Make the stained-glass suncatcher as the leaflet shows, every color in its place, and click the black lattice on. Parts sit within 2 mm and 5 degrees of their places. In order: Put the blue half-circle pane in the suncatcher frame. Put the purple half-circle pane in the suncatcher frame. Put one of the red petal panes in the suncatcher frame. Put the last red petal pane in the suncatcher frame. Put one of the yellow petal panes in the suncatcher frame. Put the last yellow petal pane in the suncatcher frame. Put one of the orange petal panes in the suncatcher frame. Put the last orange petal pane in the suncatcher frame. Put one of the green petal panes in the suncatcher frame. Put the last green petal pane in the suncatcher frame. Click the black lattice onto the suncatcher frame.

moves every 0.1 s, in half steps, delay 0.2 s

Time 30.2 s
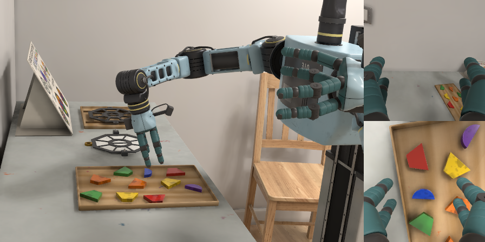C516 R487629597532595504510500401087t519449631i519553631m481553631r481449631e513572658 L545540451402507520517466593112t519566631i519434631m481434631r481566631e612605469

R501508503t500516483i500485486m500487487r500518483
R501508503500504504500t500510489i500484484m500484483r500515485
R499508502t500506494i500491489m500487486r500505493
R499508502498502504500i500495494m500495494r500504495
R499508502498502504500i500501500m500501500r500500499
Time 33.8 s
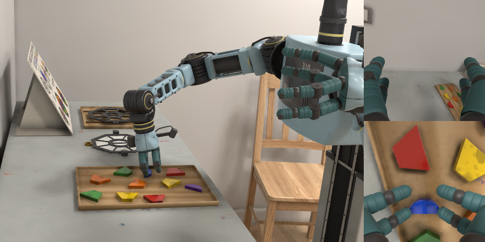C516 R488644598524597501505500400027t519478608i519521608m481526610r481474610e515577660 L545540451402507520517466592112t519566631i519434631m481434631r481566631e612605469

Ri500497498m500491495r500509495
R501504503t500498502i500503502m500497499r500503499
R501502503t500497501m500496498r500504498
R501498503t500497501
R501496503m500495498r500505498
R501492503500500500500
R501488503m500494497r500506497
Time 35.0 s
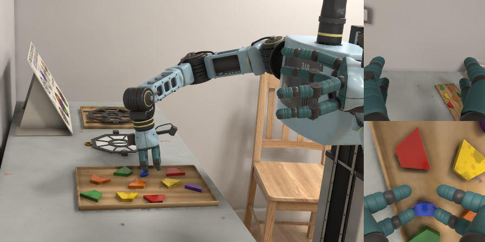C516 R487642598524597501505500400029t519477609i519523609m481521608r481479608e515576661 L545540451402507520517466593112t519566631i519434631m481434631r481566631e612605469

hold
R502490501
hold
hold
hold
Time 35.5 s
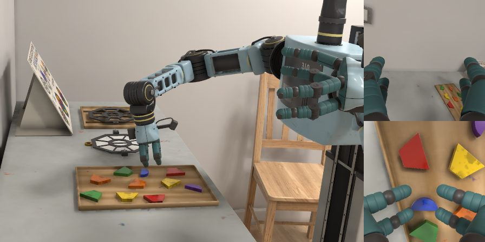C516 R487638598524597501505500400029t519477609i519523609m481523609r481477609e515574661 L545540451402507520517466593112t519566631i519434631m481434631r481566631e612605469

R501484503
R501466503
R501448503
R504440502
R502452501
hold
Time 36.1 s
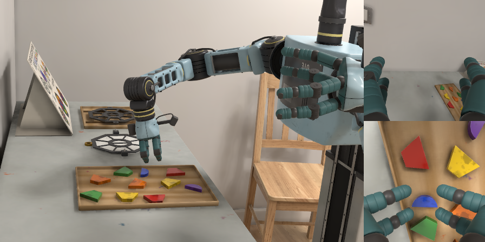C516 R487634598524597501506500400029t519477609i519523609m481523609r481477609e515573662 L545540451402507520517466593112t519566631i519434631m481434631r481566631e612605469

hold
hold
hold
Rm500501501r500499501
Rt500495507i500505507m500506507r500494507
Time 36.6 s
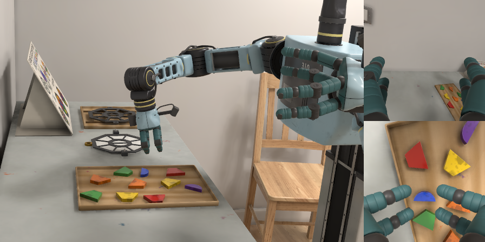C516 R487628598524597501505500400029t519477609i519523609m481523609r481477609e514571662 L545540451402507520517466593112t519566631i519434631m481434631r481566631e612605469

Rt500483518i500519518m500519518r500481518
Rt500469521i500534521m500533521r500467521
Rt500465515i500534516m500533516r500467516
Rt500477505i500527506m500527506r500473506
Rt500490501m500515501r500485501
Rt500495500
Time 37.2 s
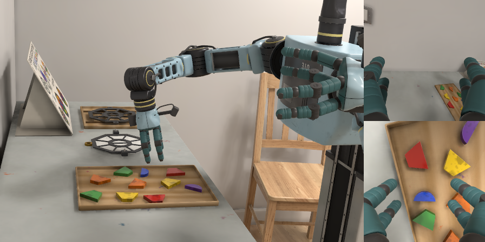C516 R487628598524597501506500400098t519442632i519556631m481555631r481445631e514571662 L545540451402507520517466593112t519566631i519434631m481434631r481566631e612605469

Rt500496500
Rt500504499i500494500m500493500r500507500
R501498503501500498500t500512499i500488500m500488500r500512500
R499498502500500496500i500488500m500488500r500512500
Rt500511500i500489500m500489500r500511500
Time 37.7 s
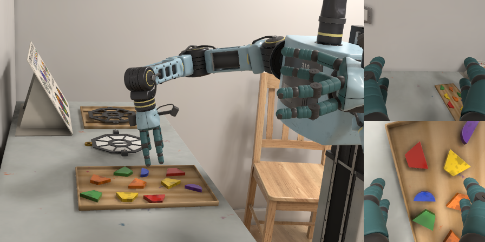C516 R487628598524597501506500400109t519438632i519563631m481562631r481438631e514571662 L545540451402507520517466593112t519566631i519434631m481434631r481566631e612605469

R498500499500500496500t500512500i500489500m500489500r500511500
R496502498501500494500t500512500i500489500m500489500r500511500
R496502498501500494500t500511500i500489500m500489500r500511500
R496502500501500494500t500505500i500490500m500490500r500510500
R497502501500500496500t500505500i500496500m500496500r500504500
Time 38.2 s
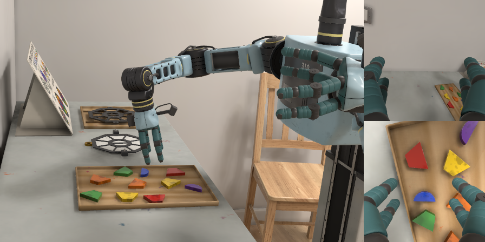C516 R487628598528596502506500400072t519457631i519545631m481545631r481455631e514571660 L545540451402507520517466593112t519566631i519434631m481434631r481566631e612605469

R497502501500500496500i500496500m500496500r500504500
R498504499500500496500t500506499i500493499m500493499r500507499
R498504499500500496500t500501500i500497500m500497500r500503500
Rt500507499i500490499m500490499r500510499
R499502502499500497500t500499500i500501500m500501500r500499500
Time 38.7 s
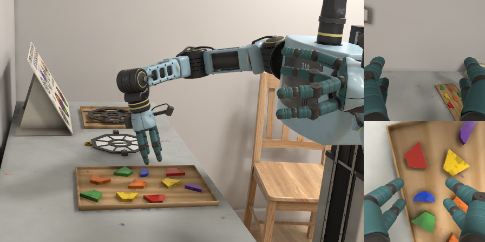C516 R486629597531595502506500400055t519465631i519536631m481536631r481464631e513572659 L545540451402507520517466593112t519566631i519434631m481434631r481566631e612605469

R499502502499500497500
hold
hold
R502500501
hold
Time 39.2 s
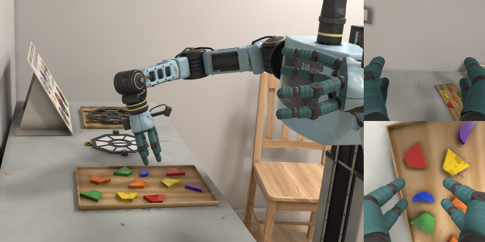C516 R486629597533594502506500400055t519464631i519535631m481535631r481465631e513572658 L545540451402507520517466593112t519566631i519434631m481434631r481566631e612605469

hold
R501496503
R501494503
R501490503
R502490501
R502492501
hold
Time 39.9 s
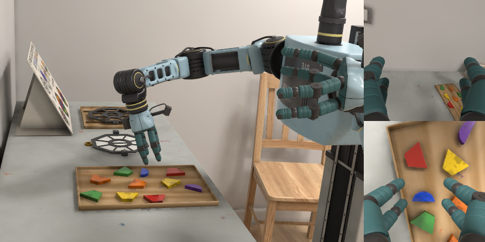C516 R486628597533594502506500400055t519464631i519536631m481536631r481464631e513572658 L545540451402507520517466593112t519566631i519434631m481434631r481566631e612605469

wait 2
Ri500501500m500501500r500499500
Rt500495501i500505501m500505501r500495501
Rt500486502i500515502m500515502r500485502
Rt500480502i500524502m500521502r500479502
Rt500476499i500525499m500524499r500478500
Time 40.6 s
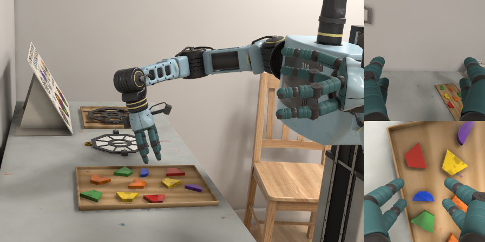C516 R486628597533594502506500400066t519459632i519541632m481541632r481459632e512572658 L545540451402507520517466593112t519566631i519434631m481434631r481566631e612605469

Ri500518498m500518498r500482498
Rt500490498m500511498
hold
hold
R501500503499502502500t500506500i500495500m500494500r500505500
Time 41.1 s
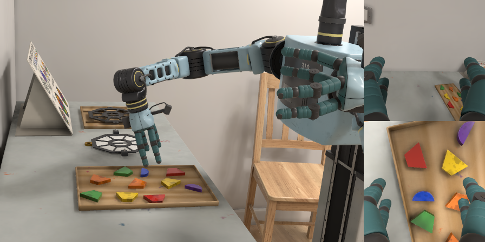C516 R486628597533594502506500400112t519434631i519566631m481566631r481435631e512572658 L545540451402507520517466593112t519566631i519434631m481434631r481566631e612605469

R499502502t500513500i500488500m500488500r500512500
R499506502500504504500t500512500
R498508504500502504500t500512500i500490500m500489500r500511500
R498510504500502504500t500512498i500490499m500489499r500510499
R498512504500502504500t500512493i500490499m500489498r500511497
R499512502500502504500t500514486i500489494m500489491r500511491
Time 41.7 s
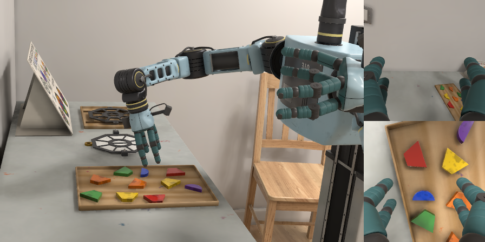C516 R485629597531595501504500400087t519450631i519553632m481553631r481448632e513572659 L545540451402507520517466593112t519566631i519434631m481434631r481566631e612605469

R499512502500502504500t500516483i500488487m500485485r500515485
R499510502500502504500t500510489i500483482m500484483r500515483
R499510502500502504500t500505494m500491489r500509489
R499510502500502504500t500502498i500495494m500495494r500505494
R499508502t500501500i500501500m500501500r500499500
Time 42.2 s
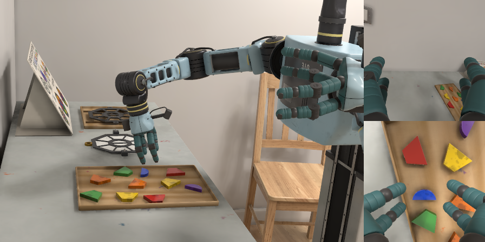C516 R485631597529596501503500400046t519471614i519533618m481531617r481468616e513573659 L545540451402507520517466593112t519566631i519434631m481434631r481566631e612605469

R499508502500502504500t500503499i500498500m500496499r500504499
R499508502t500500499i500500499m500499500r500501500
R499508502t500502499i500495498m500495498r500505498
R499506502498500504500t500505498i500491496m500491496r500509496
R501506503t500499500i500499498m500500499r500500499
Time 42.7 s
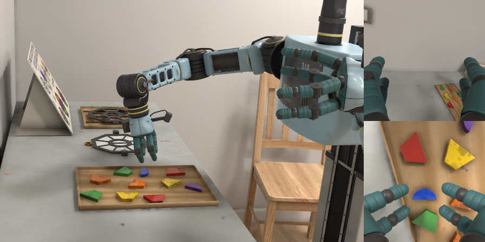C516 R484633597526596501501500400040t519473612i519529614m481528614r481472614e514573659 L545540451402507520517466593112t519566631i519434631m481434631r481566631e612605469

R501504503
R501504503499502502500
hold
Rm500501500
hold
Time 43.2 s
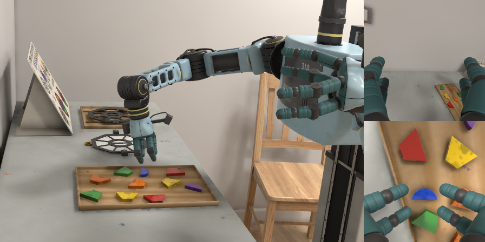C516 R484634597525597500501500400039t519472612i519527612m481527612r481473612e514574660 L545540451402507520517466593112t519566631i519434631m481434631r481566631e612605469

hold
R506508501502498501500
R512516499
R512528499
R509534500
R504536502
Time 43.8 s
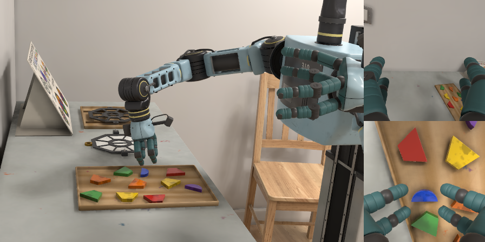C516 R485637597524597501501501400039t519472612i519528612m481527612r481473612e514574660 L545540451402507520517466593112t519566631i519434631m481434631r481566631e612605469

R504530502
R501524503
R502520501
R501518503
R502514501t500503497i500497497m500498497r500502497
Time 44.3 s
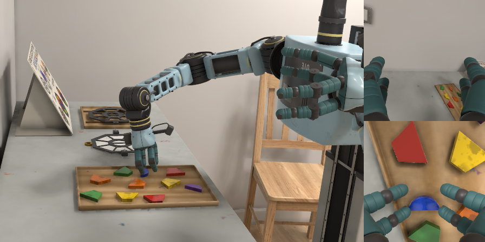C516 R485643597525597501501501400039t519472612i519528612m481527612r481473612e514577659 L545540451402507520517466593112t519566631i519434631m481434631r481566631e612605469

R502510501t500503498m500501500
R502510501t500503498r500503498
Rt500501500i500499500m500498500
Rt500502499i500496499m500494497r500505498
R502510501t500502499
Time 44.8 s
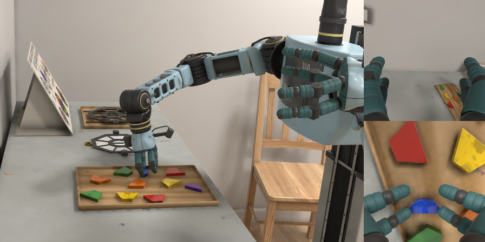C516 R485644597524597501501501400033t519476610i519525609m481527611r481474610e515577659 L545540451402507520517466593112t519566631i519434631m481434631r481566631e612605469

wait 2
Rt500501500i500498500m500494498r500506498
R501508503t500501499i500498499m500493497r500507497
R502506501t500502499i500497499m500492497r500508497
R502504501t500499501i500503501m500497499r500503499
R502500501i500503501m500496498r500504498
R502496501m500495498
R502494501r500505498
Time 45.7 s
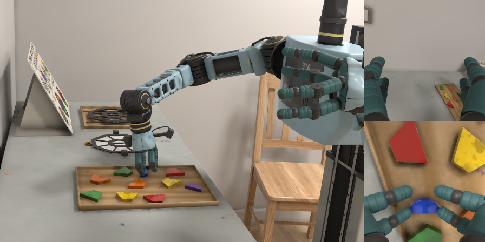C516 R485644597523597501501501400026t519478609i519521608m481526611r481474610e515577659 L545540451402507520517466593112t519566631i519434631m481434631r481566631e612605469

R502490501m500494497
R502486501r500506497
R501482503m500494497
R501478503m500499499r500501499
R501476503m500502501r500499501
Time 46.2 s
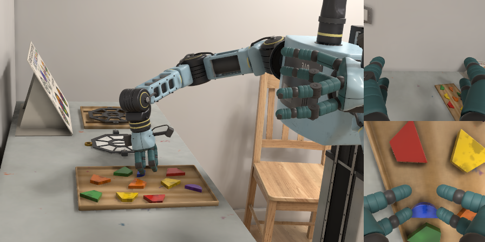C516 R485643597524597501501501400029t519477609i519523609m481522608r481478609e514576659 L545540451402507520517466593112t519566631i519434631m481434631r481566631e612605469

R502474501r500498501
R502480501
hold
hold
hold
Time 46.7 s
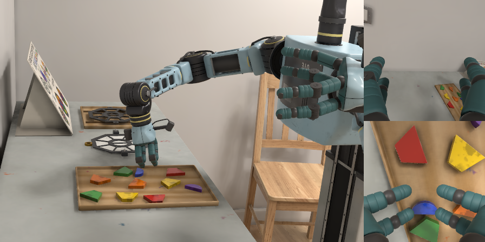C516 R485638597524597501501501400029t519477609i519523609m481523609r481478609e514575660 L545540451402507520517466593112t519566631i519434631m481434631r481566631e612605469

hold
R502484501
R502468501
R502448501
R501440503
R501452503
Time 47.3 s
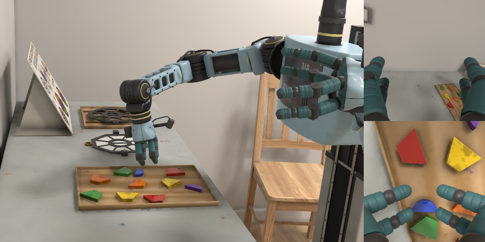C516 R485635597524597501501500400029t519477609i519523609m481523609r481477609e514574660 L545540451402507520517466593112t519566631i519434631m481434631r481566631e612605469

hold
hold
R502496501
hold
hold
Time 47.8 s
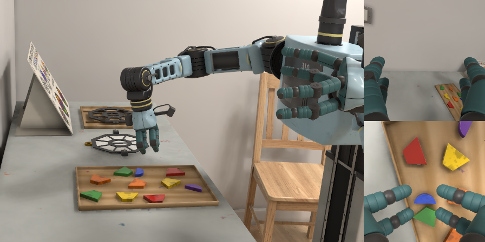C516 R485628597524597501501501400029t519477609i519523609m481523609r481477609e514572661 L545540451402507520517466593112t519566631i519434631m481434631r481566631e612605469

Rt500498502i500502503m500502503r500498503
Rt500489512i500511513m500511513r500489513
Rt500475520i500527521m500527521r500473521
Rt500464518i500535519m500535519r500465519
Rt500469510i500532511m500532511r500468511
Ri500518503m500518503r500482503
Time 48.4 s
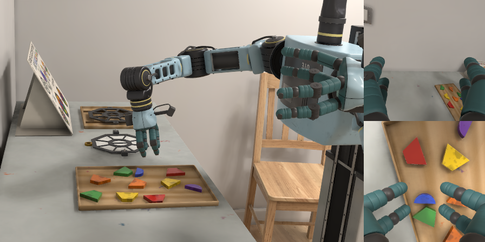C516 R485628597524597501501501400063t519459626i519539625m481539625r481461625e514572661 L545540451402507520517466593112t519566631i519434631m481434631r481566631e612605469

Rt500493500i500510500m500510500r500490500
hold
Rr500497500
R499500502t500512500i500489500m500488500r500512500
R496500500499500497500m500488500r500512500
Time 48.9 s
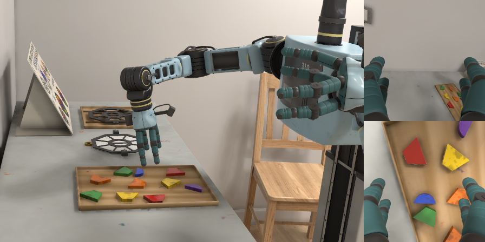C516 R485628597524597501501501400112t519434631i519566631m481566631r481434631e514572661 L545540451402507520517466593112t519566631i519434631m481434631r481566631e612605469

R491502500498502495500t500510499i500489499m500489499r500511499
R489506499499502493500t500510499i500490499m500490499r500510499
R489510499499504493500t500511500i500490500m500489500r500511500
R489512499501504494500t500512500i500488500m500488500r500512500
R489514499501502494500t500511500i500488500m500488500r500512500
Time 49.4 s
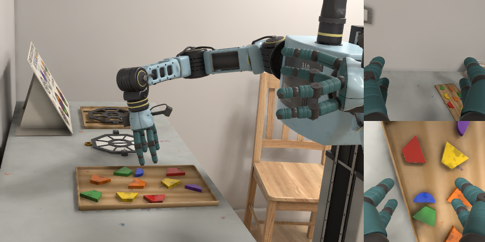C516 R483629597528596500500500400081t519452631i519549631m481549631r481451631e513572659 L545540451402507520517466593112t519566631i519434631m481434631r481566631e612605469

R489514499500502496500t500504500i500490500m500495500r500505500
R491512500500502496500t500504500i500496500m500495500r500505500
R493512501500502496500i500497500m500496500r500504500
R495510502t500509499i500489499m500487499r500514499
R496510500499502497500t500503500i500495500m500495500r500505500
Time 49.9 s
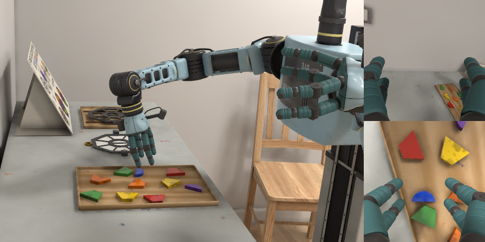C516 R481632596532595500499500400060t519462631i519538631m481538631r481462631e512573656 L545540451402507520517466593112t519566631i519434631m481434631r481566631e612605469

R496510500499502497500t500499500i500501500m500501500r500499500
R498510499
R499506502499500497500i500504500
hold
R501500503
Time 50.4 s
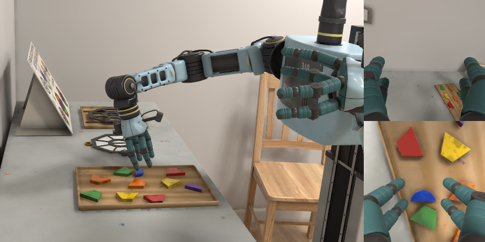C516 R480634596534594499498500400056t519464631i519536631m481536631r481465631e512574654 L545540451402507520517466593112t519566631i519434631m481434631r481566631e612605469

hold
hold
R502514501
R503528499
R504536500
R502536501t500506500i500494500m500494500r500506500
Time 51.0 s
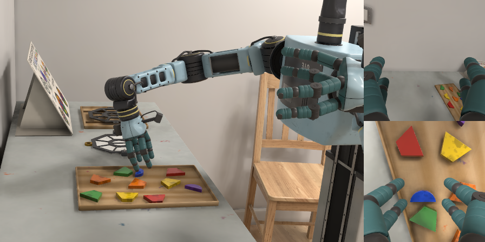C516 R480636596534594499498500400057t519463631i519536631m481536631r481464631e512575654 L545540451402507520517466593112t519566631i519434631m481434631r481566631e612605469

R502528501t500512500i500488500m500488500r500512500
R501518503t500512500i500488500m500488500r500512500
R502508501t500502500i500497500m500497500r500503500
Rt500499499i500498499m500495499r500504499
Ri500500499
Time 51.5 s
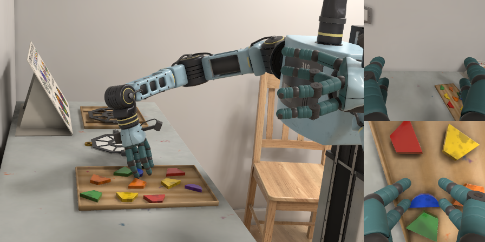C516 R480640596534594499498500400036t519474631i519526631m481531631r481470631e512577653 L545540451402507520517466593112t519566631i519434631m481434631r481566631e612605469

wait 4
R501490503
R502472505500498500500e496480507
R499462515498486504500e497476514
R497458528496470507500
R492466543494458508500
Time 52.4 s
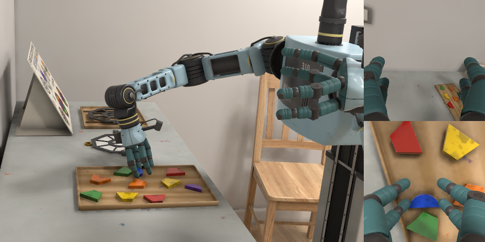C516 R480638596534594499498500400038t519472630i519526630m481530631r481469631e512575654 L545540451402507520517466592112t519566631i519434631m481434631r481566631e612605469

R487474556494452508500
R482480567496450509500
R479484572496448509500
R479488577497448510500
R478490580498448508500
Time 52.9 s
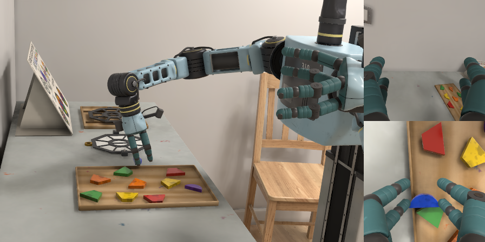C516 R478632606527596505527497404038t519472630i519526630m481530631r481469631e514571661 L545540451402507520517466593112t519566631i519434631m481434631r481566631e612605469

R477490582498448508500
R474492583499450506500
R474494583501450507500
R474496583502450505500
R472496582502448505500
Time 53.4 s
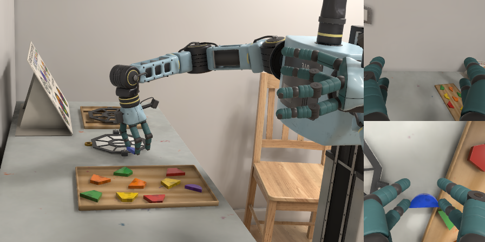C516 R472631622519597511560497420038t519472630i519526630m481530631r481469631e518568669 L545540451402507520517466593112t519566631i519434631m481434631r481566631e612605469

R472496582503448504500
R471498584504448504500
R471500584505448503500
R470500581507448504500
R471502580507448504500
